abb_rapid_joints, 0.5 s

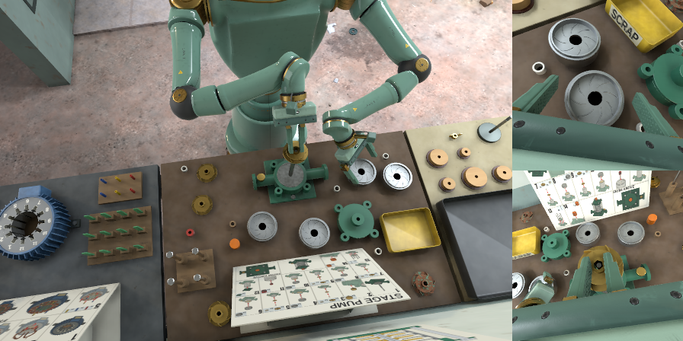R joints 92 11 -76 110 90 -134 -45, 531 3 257, 72 -1 -70, -2 -100 0, 19. L joints 77 37 -91 106 73 -127 -20, 547 251 61, 50 51 -71, 71 -71 -1, 110. Torso joints 288. Base. Camera 896 -145 1078, -36 3 -93, 14 99 -2
T_ROB_R: MoveAbsJ [92.0,11.3,-75.9,110.0,89.7,-134.2,-44.8], vmax, fine, tool0;
T_ROB_R: g_MoveTo 19.1;
T_ROB_L: MoveAbsJ [76.7,36.7,-91.1,105.9,73.3,-127.4,-19.9], vmax, fine, tool0;
T_ROB_L: g_MoveTo 110.0;
Set_torso [287.7];
Set_base [0.0,0.0,0.0];

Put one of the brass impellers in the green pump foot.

T_ROB_R: MoveAbsJ [85.1,12.2,-79.9,110.4,78.4,-128.7,-47.3], vmax, fine, tool0;
T_ROB_R: g_MoveTo 0.0;
Set_base [0.0,-0.1,0.0];
